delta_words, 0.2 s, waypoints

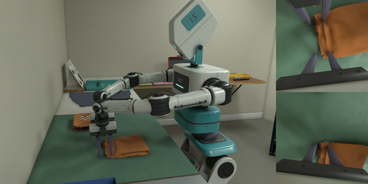R -183 598 1205, 8 100 -4, 98 -7 18, 46. L -158 599 1064, 7 100 6, 98 -8 17, 46. Base. Camera 1416, 0 25 97, 100 -1 0

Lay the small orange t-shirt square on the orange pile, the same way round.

R right 3 down 1 away 1 tipright 1 close 14 L right 3 down 1 tipaway 0 close 14 B500500500
